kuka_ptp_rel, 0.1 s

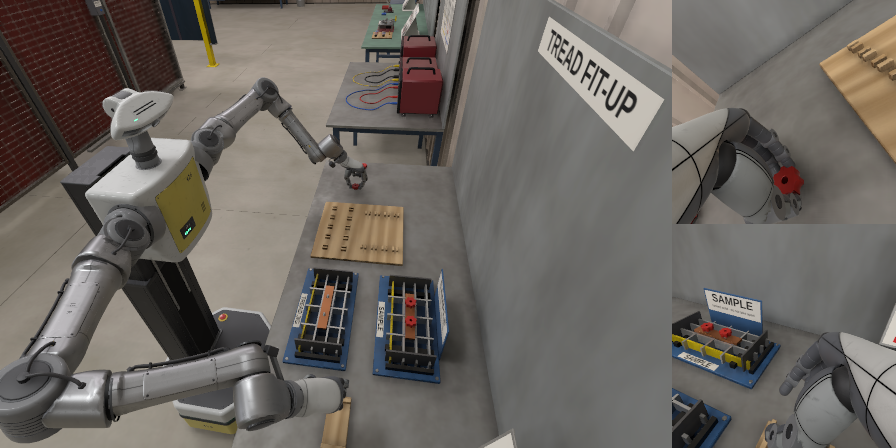R joints 50 90 -58 107 106 -33 26, 628 -399 152, -5 50 -87, 99 10 0, 21, tips 14 25 134, 17 77 136, 7 47 80, -11 43 71. L joints 57 95 -100 104 31 -21 84, 570 580 19, 0 0 -100, -98 -20 0, 24, tips 15 -31 134, 25 -71 135, 7 -71 135, -11 -44 67. Torso joints 747. Base. Camera 730 -753 959, -14 74 -66, 99 17 -3

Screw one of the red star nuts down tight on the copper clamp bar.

R: GRIP(21.4)
L: PTP_REL {A1 2.64, A2 1.53, A3 -0.39, A4 2.03, A5 3.94, A6 -1.61, A7 -3.43}
L: GRIP(9.4)
L: SET_ring({ring_x 0.0, ring_y 0.0, ring_z -1.8})
